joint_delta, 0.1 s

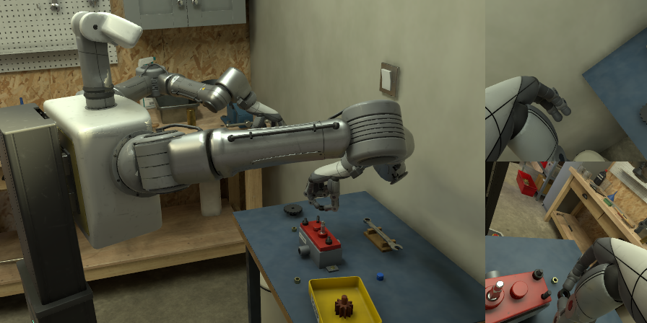R joints 89 64 -110 92 -28 56 77, 551 -178 97, -2 6 -100, -40 91 6, 3, tips 17 37 122, 19 64 124, 7 47 69, -11 45 61. L joints 73 62 -68 130 55 -74 71, 603 128 182, 0 0 -100, -95 31 0, 69, tips 12 -8 134, 25 -93 136, 7 -93 135, -11 -43 71. Torso joints 705. Base. Camera -232 -1016 692, 50 78 -37, 83 -55 -4

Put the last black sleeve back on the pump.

R486510497525491481500497t500507498i501494497m500501499r500500500 L500499500498500501499501t500500500i500500500m500500500r500500500 B500500500
